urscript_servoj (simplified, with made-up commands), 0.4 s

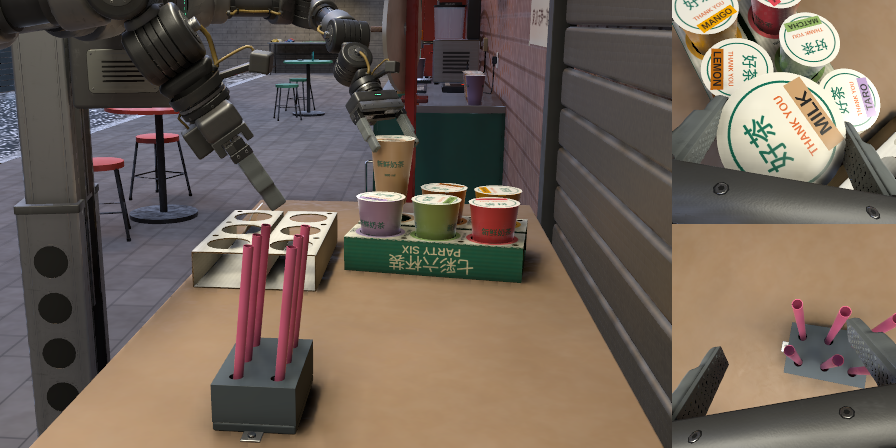R joints 101 124 -92 121 -67 7 -99, 271 -612 270, 54 11 -84, 15 -99 -3, 104. L joints 92 31 -109 111 -30 -17 -80, 551 42 226, 34 -59 -73, -87 -50 0, 93. Torso joints 784. Base. Camera 252 -1611 469, 10 97 -24, 99 -11 0
right: servoj([1.7647, 2.1586, -1.6034, 2.1114, -1.1716, 0.1137, -1.7325])
right: rq_move(14)
left: servoj([1.5977, 0.5432, -1.8993, 1.9442, -0.5316, -0.2940, -1.3893])
left: rq_move(40)
set_torso([0.784])
set_base([0.000, 0.000, 0.0000])

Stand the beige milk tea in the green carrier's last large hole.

right: servoj([1.7630, 2.1598, -1.5954, 2.1100, -1.1762, 0.1198, -1.7320])
left: servoj([1.5822, 0.5236, -1.9119, 1.9256, -0.5020, -0.2996, -1.4069])
left: rq_move(49)
set_torso([0.781])
set_base([0.000, 0.000, 0.0002])
